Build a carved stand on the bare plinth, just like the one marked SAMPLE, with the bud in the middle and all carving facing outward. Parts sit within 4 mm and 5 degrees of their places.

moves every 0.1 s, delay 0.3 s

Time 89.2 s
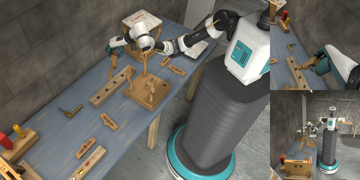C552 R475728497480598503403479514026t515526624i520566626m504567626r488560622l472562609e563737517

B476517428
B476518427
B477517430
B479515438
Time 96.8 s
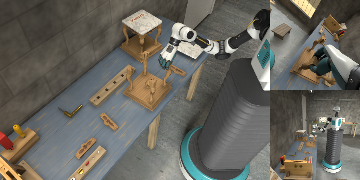C552 R548762501499600500441499419026t515525624i521566626m504566626r488560622l472562609e631749523

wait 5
R500499499t501519495i500488496m500492497
Rt500503500i500498500m500499500
Rt500498500i500502500m500502500r500502500l500502500
Rt500497500i500504500m500504500r500504500l500504500
Rt500494499i500508499m500508499r500512500l500512500
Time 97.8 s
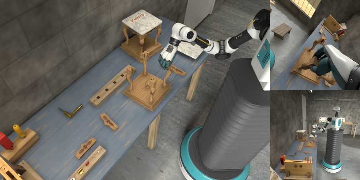C552 R548761501499600500441499419027t515524624i522566626m504567626r488560622l472562609e631748523

Rt500489499i499512499m500512499r500516500l500515501
Rt500492500i499509500m500508500l500514500
Rt500497500i500504500r500509500l500508500
Rr500504500
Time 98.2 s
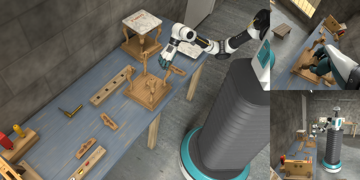C552 R548762501499600500441499419038t515520624i522573625m504573625r487568622l472570609e631748523

hold
R501493498
R500479499
R500469500499503501500t500499501i500501501m500501500r500501500l500502500
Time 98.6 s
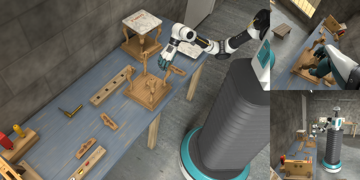C552 R548762501499600500441499419049t515514624i521579625m504579625r487579622l472581610e631748523

R500472503498509502500
R500481505497515503500t500498500i500502500m500502500r500502500l501502500
R500489506496518503500r500502500
R501492506495519504500t500498500i500502500m500503500r500503500l500502500
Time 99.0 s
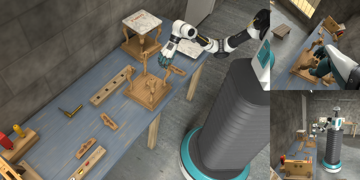C552 R548754501498600499439498421050t515514624i521580626m504579625r487580622l472582610e629746526

R501492506494519505500
R500495508494518504500t500497500i500503500m500503500r500503500l500503500
R498502513495519502500
R496511519496520499500t500497500i499502500m500502500r500502500l500502500
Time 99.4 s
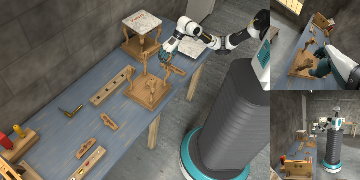C552 R548749504492600494421490439055t515512624i522582626m504582625r487582622l472584610e637746532

R494519524497520496500
R494524527498519495500t500498500i500502500m500502500r500502500l500502500
R494527530499519494500
R496527531499519494500t500498500i500503500m500502500r500503500l500502500
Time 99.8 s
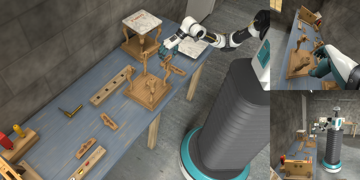C552 R546751511489599489408486463060t515509624i521584626m504584625r487585622l472587609e643745536

R498528532499520495500r500502500
R500528534500520496500t500497500i500502500m500503500r500503500l500502499
R502528535501520496500
R504529536501520496500t500497500i500502500m500503500r500502500l500504499
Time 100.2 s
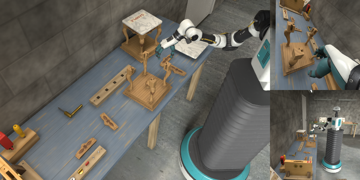C552 R544763523494599489401493490064t515507624i521587626m504586625r487587622l472589609e646745538

R506529536502520496500
R509529538503520497500t500497500i500503500m500502500r500502500l499505498
R511529540503520497500r500502500
R513529541504519498500m500502500r500502500l500503499
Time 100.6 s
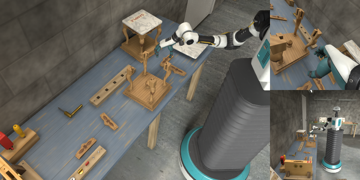C552 R545775538497599490402499519070t515504624i521589626m504589625r487590622l473589609e649745539

R516528541504519498500
R517526538505518498500
R514520531504514499500
R510514521503510500500
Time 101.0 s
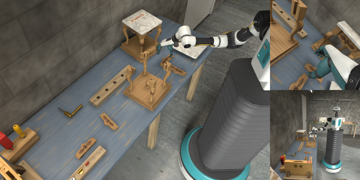C552 R550788555499600495411502545074t515502624i521591626m504591625r487592622l473591608e653744541

R505506510502505500500
hold
R500498499
R500498499
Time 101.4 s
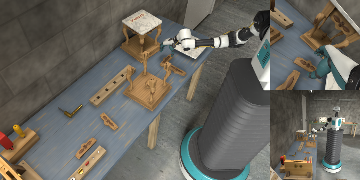C552 R555796568500600499421500561074t515502624i521591626m503592625r487592622l473593608e655744541

hold
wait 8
R499510499
R499521499
R499530498501500500500
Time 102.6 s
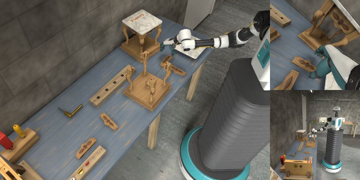C552 R555796568500600499421500561074t515502624i521591626m504592625r487592622l473593608e655744541

R498531499
R499530498
R500522499
R501512499
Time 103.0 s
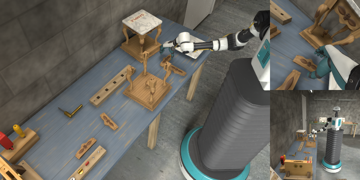C552 R554806568500600500421500561074t515502624i521591626m504592625r487592622l473593608e652747535

hold
hold
hold
R500499499t500505500i500497500m500495500r500495500l500496501
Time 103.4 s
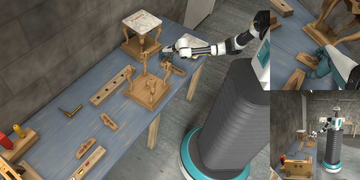C552 R554814568500600500421500561074t515502624i521591626m504592625r487592622l473593608e650749532

hold
Ri500497500m500495500l500495501
Rt500504500i500497500m500495500r500495500l500493501
Rt500504500i500496500m500495500r500495500
Rt500504500m500495500r500495500l500495500
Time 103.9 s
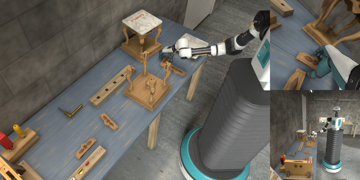C552 R554814568500600500421500561067t515506624i521589626m504588625r487588622l473589609e650749532

Rt500504500i500496500m500495500r500495500l500497500
Rt500504500i500496500m500495500r500495500l500497500
Rt500504500i500496500m500495500r500495500l500496500
Rt500504500i500496500m500495500r500495500
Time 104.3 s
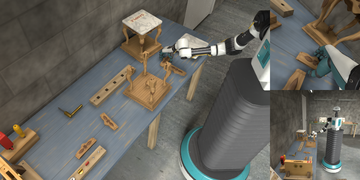C552 R554814568500600500421500561058t515510624i521585626m504582625r487582622l473582609e650749532

Rt500504500i500495500m500495500r500495500l500497500
Rt500504500i500495500m500498500r500495500l500496500
Rt500499500i500494500m501500500r500494500l500496500
Ri500494500r500494500l500496500
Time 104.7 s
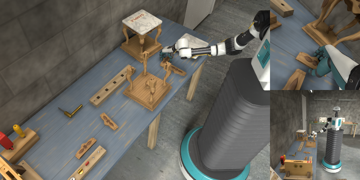C552 R554814568500600500421500561048t515515624i521580626m504576626r487576622l473578609e650749532

Rt500502500i500499500m500498500r500498500l500497500
Rt501517498i500495499m500495499
Rt502530494i500489497m500492498
Rt503535490i500484496m500491497r500496499
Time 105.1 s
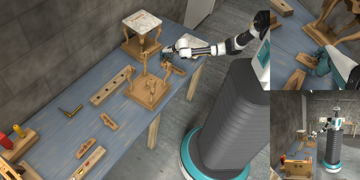C552 R554814568500600500421500561047t515513625i521574626m504576626r487570622l473573609e650749532

R500490499i499483496m500490497r501494498
R500477499t502533490i499480495m500487496l500498500
R499467499498501501500
R497466497495504501500t500533490m501488497r500496499
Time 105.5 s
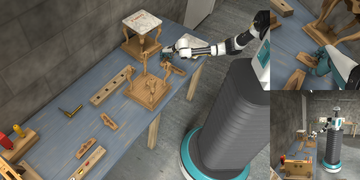C552 R554814568500600500421500561042t516518624i521575626m504575626r487571622l473572609e650749532

R494471496490507502500
R492479495486509503500
R490485494484510504500
R490486493484511504500
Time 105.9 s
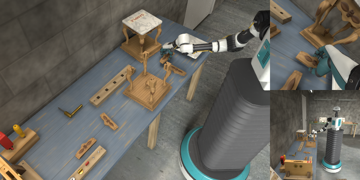C552 R553802567499600496423502564042t517518624i521575625m503575625r487570621l472570609e652745538

R490486493484511504500
R491485493483511503500
R491484492483511502500
R491483491483511502500t499533490r501496499
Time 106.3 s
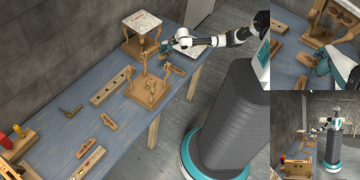C552 R549796564491596475433513573042t516518624i521575625m504575625r487570621l472570609e650742543

R491482490482511502500
R491482490482510501500
R492480490482510500500
R492480489482510500500
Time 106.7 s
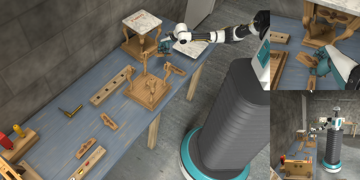C552 R545790560482587454444530577042t516518624i521575625m504575625r487570621l472570609e648738547

R493479488483510499500
R493478487483509498500
R494477487482509498500
R495476487482509497500
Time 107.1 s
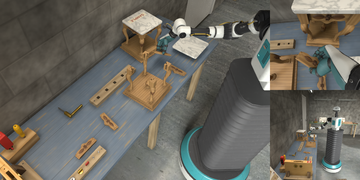C552 R541782555474573436455549575042t515518624i521574625m504575626r487571622l472570609e646734552

R496475487482509496500
R496474486482508496500
R497475486482507495500
R497473485482507494500
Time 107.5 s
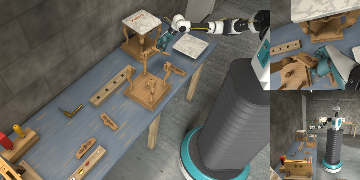C552 R539772550467556424467569565042t515518624i521574625m504575626r487571622l472570609e644729556

R498473484482507494500
R499473483482507494500
R499475479482507493500
R497480475483508493500
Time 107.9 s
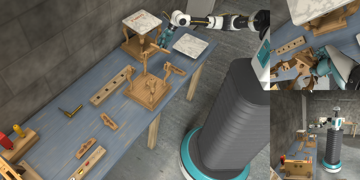C552 R537762544462538416480585548042t515518624i521574625m504575626r487571622l472570609e643724559

R495484469483509493500
R494488465483509494500
R494489463483509494500
R494489465484509493500
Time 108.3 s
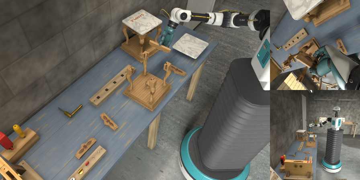C552 R536752535455521413493596527042t515518624i521574625m504575626r487571622l472570609e641723560

R496489469486507494500
R497491475488506495500
R498494483492504497500
R500496491
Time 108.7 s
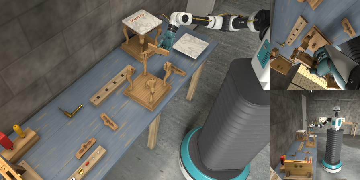C552 R533748521445506417505600504042t515518624i521574625m504575626r487571622l472570609e640728556

hold
hold
hold
hold
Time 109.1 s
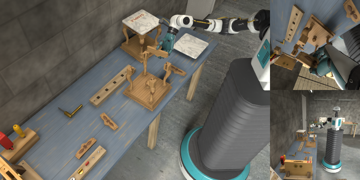C552 R532746515441500419508599494042t515518624i521574625m504575626r487571622l472570609e640730554

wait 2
R499509499501500500500
R499519499503500500500
R499521499
R500515499
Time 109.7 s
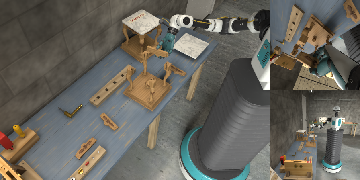C552 R532747516441500419508600495042t515518624i521574625m504575626r487571622l472570609e640730554

R499510500
R498507501
R497504501501501501500
R498502500502501502500
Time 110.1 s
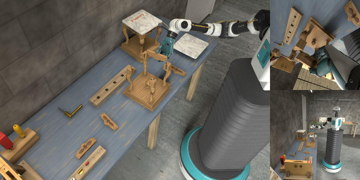C552 R532755516442502419508600497042t515518624i521574625m504575626r487571622l472570609e640734550

R499502500503500503500
R500502499503500504500
R501502499503500504500
R502502498503500504500
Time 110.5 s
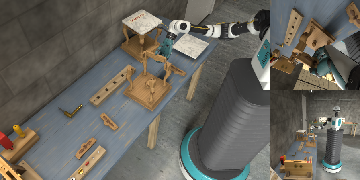C552 R530757516441502419506600499042t515518624i521574625m504575626r487571622l472570609e640735548

R502505497502500503500
R503509497
R502513498
R501513499
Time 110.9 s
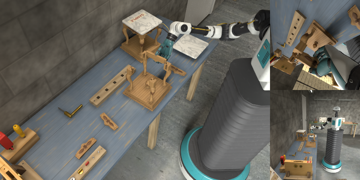C552 R531758516441502419500600502042t515518624i521574625m504575626r487571622l472570609e641736548

R501508499
hold
R500499498
hold
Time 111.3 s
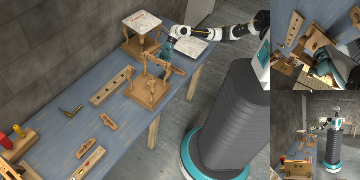C552 R531764516441502419500600502042t515518624i521574625m504575626r487571622l472570609e642738546

hold
Rt499527493i499485497m501490497r500496499
Rt499511498i500494499m500496499r500499500
Rt500499500i500501500m500501500r500501500l500501500
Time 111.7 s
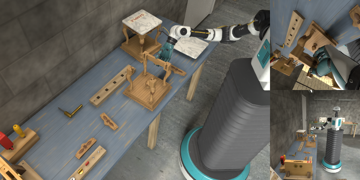C552 R531764516441502419500600503042t514518624i521574625m504575626r487571622l472570609e642739545

Rt500497500i500503500m500503500r500503500l500503500
Rt501496500i500505500m500505500r500505500l500506500
Rt501486500i500515500m500515500r501514500l500519499
Rt501489500i500514500m500512500r500514500l501516500
R501499499t500493500i500507500m500507500r500511500
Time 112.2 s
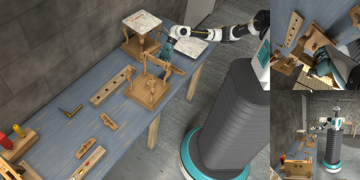C552 R531764516441502419500600503049t514514624i521578625m504579626r487574622l472573610e642739545

R502499501t500499500
R509499510t500501500m500499500l500502499
R517498520501499501500
R520499522504496504500
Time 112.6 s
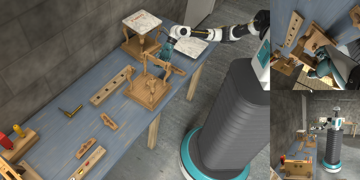C552 R531764516441502419500600503071t515504624i521589626m504590626r487588622l473589609e642738546

R518501517507492507500r500501500l500500501
R513502507509489510500l500498501
R510503501510488511500l499500500
R508503497511488511500l500501500
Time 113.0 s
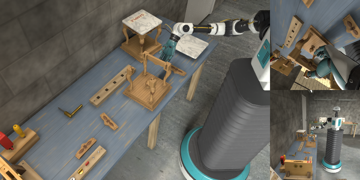C552 R538764524445503416494600507069t515505624i521589626m504589626r487589622l473591608e648731555

R508504497512487511500
R508503498512487511500
R508503499511487511500
R508504499511487511500
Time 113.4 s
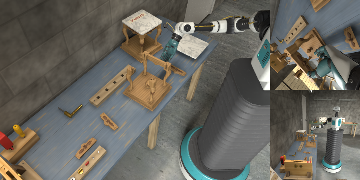C552 R543766524460509409477595520069t515505624i521589626m504589626r487589622l473590609e650729557

R509505498511486511500t500499500i500501500m500501500r500501500l500501500
R509505498511486511500
R509504498510487511500
R508504499510487511500
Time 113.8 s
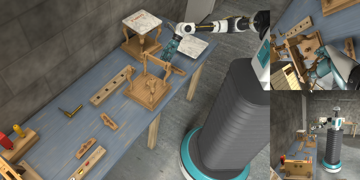C552 R547769524476518405457586527069t515505624i521589626m504589626r487590622l473592608e651729557

R509505499511486511500
R509506500511486511500
R509506500511486510500
R509505500510486510500
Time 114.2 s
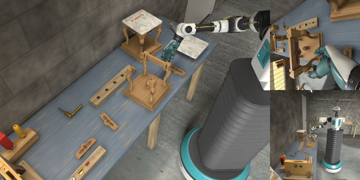C552 R551772524492531405437572529071t515504624i521590626m504590626r487590622l473591609e653729558

R509505500510486510500
R509506501510486511500
R509506501511486511500
R509506501511486510500
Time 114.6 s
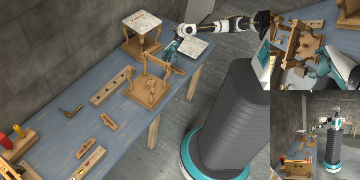C552 R555775524504543410423559525071t515504624i521590626m504590626r487590622l473591609e654728558

R508506502510486510500t500499500i500501500r500501500l500502499
R508506502510486510500
R508506503510485510500
R508506503510485510500
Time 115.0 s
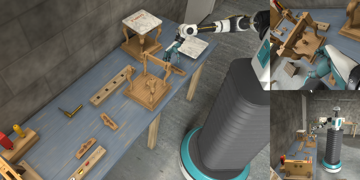C552 R559779526513557419411543516071t515504624i521590626m504590626r487590622l473591609e655728558

R508506503510485509500m500501500l499503499
R508506503510485509500
R508506503510485510500
R508507504510485510500
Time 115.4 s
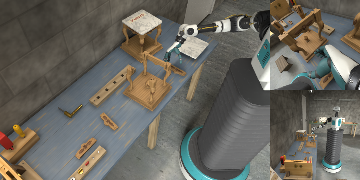C552 R563782528520570431404529501072t515503624i521591626m504590626r487591622l473590609e656727559

R508506504510485510500t500499500r500501500
R507506504510485509500
R507506505510485509500
R506506505509484509500
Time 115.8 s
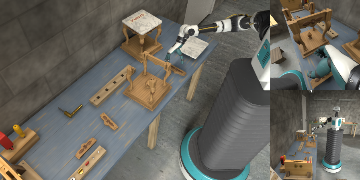C552 R566786531523582447403516483072t515503624i521591626m504591626r487591622l473591609e657727559

R506506505509485509500i500501500m500501500l499502499
R506506505509485509500
R506505505510484509500
R505505505510484509500
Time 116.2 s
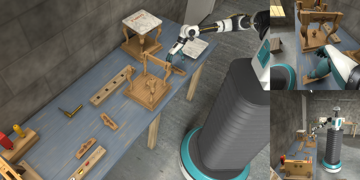C552 R568789534521591463407507464073t515503624i521591626m504591626r487592622l473591609e658726560

R505505506509484509500
R505505506509484509500
R504504506509485508500
R503502503506490506500
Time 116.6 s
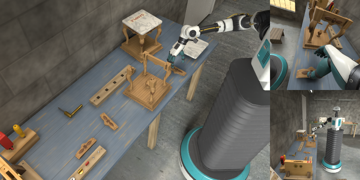C552 R571793538514597482419501442074t515503624i521591626m504591626r487592622l473590609e660726560

hold
R500499499
hold
hold
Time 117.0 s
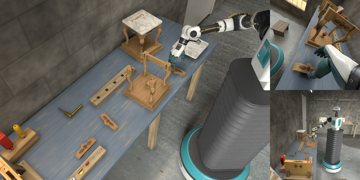C552 R572794539509599490426499433074t515503624i521591626m504591626r487592622l473590609e661725561

R501501501503494503500
R503503504507488506500
R503503504507487506500
R502502503506490505500
hold
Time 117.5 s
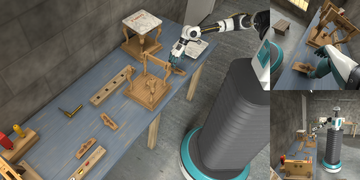C552 R572795541505600495432500427074t515503624i521591626m504591626r487592622l473590609e661725560

R501499500501498501500
hold
hold
hold
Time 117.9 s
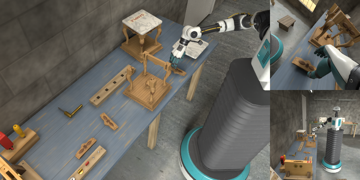C552 R572796542501600500439500421074t515503624i521591626m504591626r487592622l473590609e661725561

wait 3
R499510499
R499522499
R500531499500501501500
R500533499
